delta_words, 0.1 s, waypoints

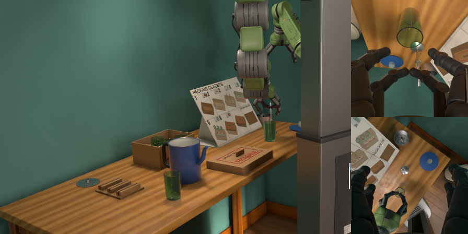R 482 265 2189, 2 91 42, 100 1 -6, 126, tips 18 -74 147, 18 74 147, -18 74 147, -18 -74 147. L 412 488 2089, 23 88 41, -87 0 48, 62, tips 19 38 146, 18 -40 147, -18 -8 141, -18 8 141. Base. Camera 640, -2 23 97, 100 7 0

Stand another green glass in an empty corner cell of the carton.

R right 0 tipaway 0t500500500i500500500m500500500r500500500 L right 1 down 8 away 2 tipaway 0 close 2t500501500i500502500m500471506r500530506 B500500500
